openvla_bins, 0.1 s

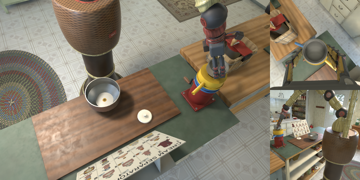R 374 -106 814, 40 51 76, -8 85 -52, 90. Base. Camera 907, 3 -53 -85

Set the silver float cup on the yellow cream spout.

127 131 132 128 128 128 155 128 128 128
